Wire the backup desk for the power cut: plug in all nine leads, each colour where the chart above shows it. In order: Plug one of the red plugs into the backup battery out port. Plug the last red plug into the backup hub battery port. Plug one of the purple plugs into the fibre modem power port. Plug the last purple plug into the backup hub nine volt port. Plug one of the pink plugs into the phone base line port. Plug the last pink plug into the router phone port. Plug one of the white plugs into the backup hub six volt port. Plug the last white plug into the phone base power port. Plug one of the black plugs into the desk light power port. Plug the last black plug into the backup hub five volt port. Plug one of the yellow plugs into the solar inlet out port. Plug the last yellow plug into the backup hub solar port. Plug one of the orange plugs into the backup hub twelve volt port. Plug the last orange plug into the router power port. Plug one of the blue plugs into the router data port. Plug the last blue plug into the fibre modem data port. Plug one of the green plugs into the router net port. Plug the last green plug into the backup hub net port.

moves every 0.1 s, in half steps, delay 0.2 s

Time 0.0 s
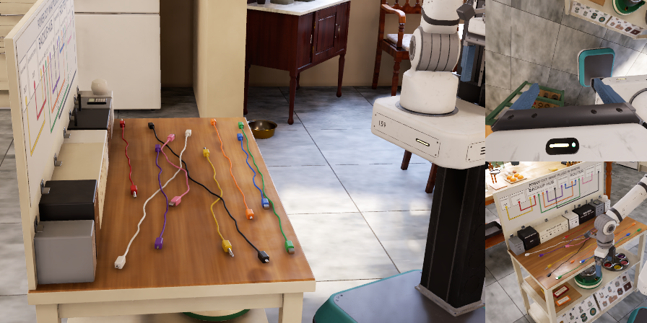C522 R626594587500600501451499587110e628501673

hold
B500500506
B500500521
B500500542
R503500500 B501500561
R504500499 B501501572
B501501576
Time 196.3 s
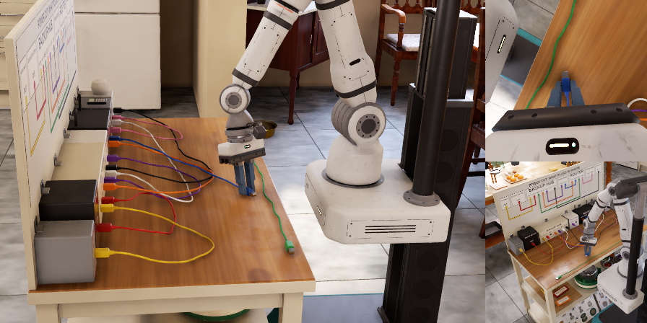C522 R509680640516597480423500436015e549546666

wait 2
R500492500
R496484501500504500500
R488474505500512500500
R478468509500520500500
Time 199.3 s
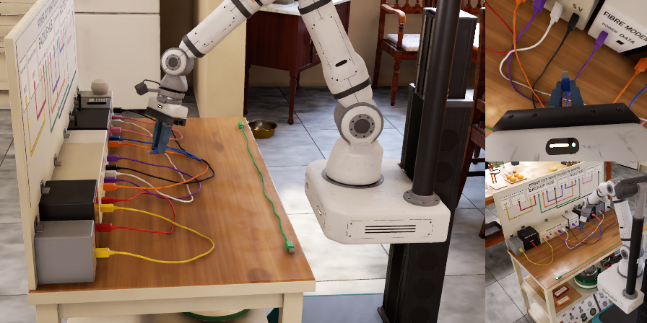C522 R450664665480596482436501577014e536550675

R448498523501538501500
R448500523499538501500
R449504521499536501500
R455510522500532500500
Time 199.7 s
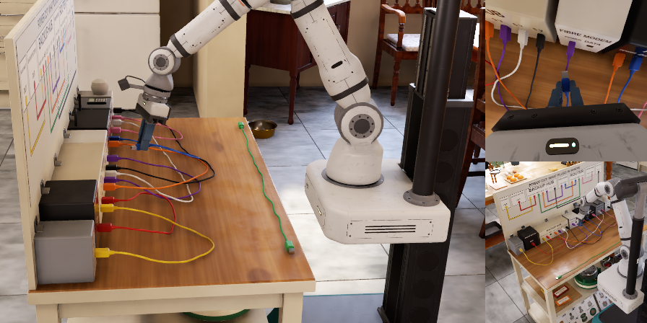C522 R439664669475596489460500592014e530553675

R465520518501526501500
R474530516501520501500
R481528512500514500500
R488520508500508500500
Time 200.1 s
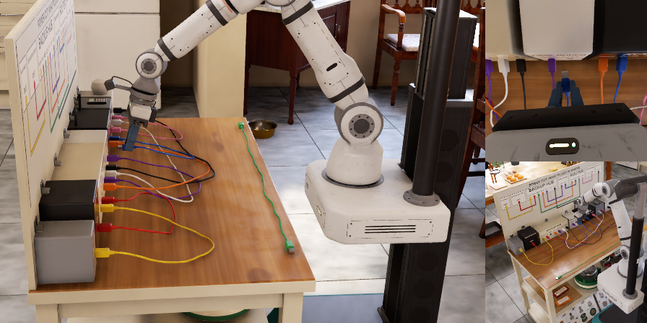C522 R430667674473596495481500598014e524558676

R496510504
hold
hold
R493500498
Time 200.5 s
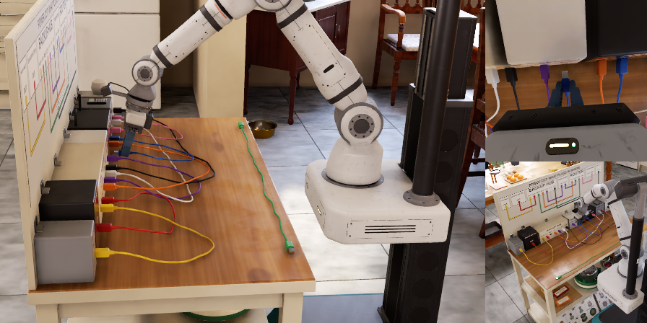C522 R428671675473596496486500599014e520560676

R485500498500502500500
R480500496
R479500495
R478498496
R476500497
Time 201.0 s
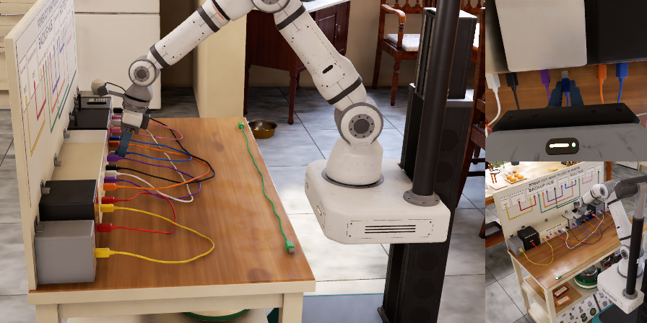C522 R425671675473596497487500599014e518562676

R473500494499500501500
R475500496
hold
hold
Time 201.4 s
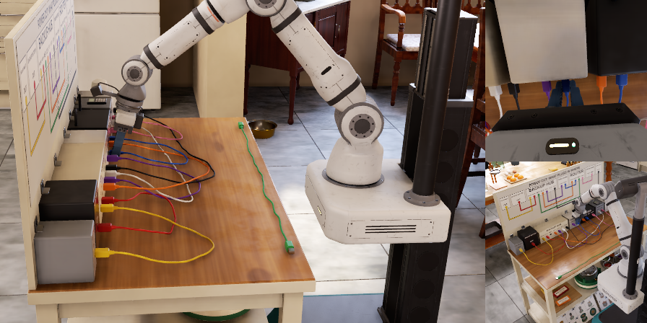C522 R422671674474597497487500599014e515564675

R490500498
R497500500
R501500499
R506500500
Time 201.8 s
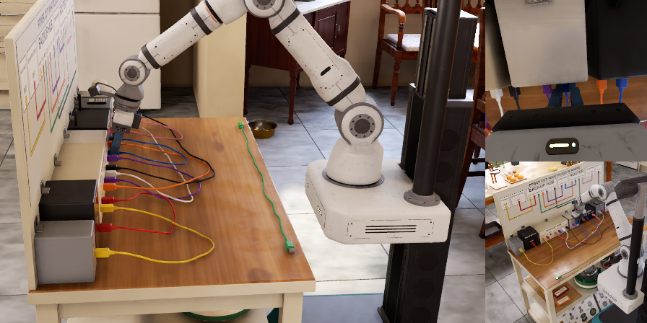C522 R421671674474597497487500599014e514565675

hold
hold
R506498500500500497510
R506498500500500497508
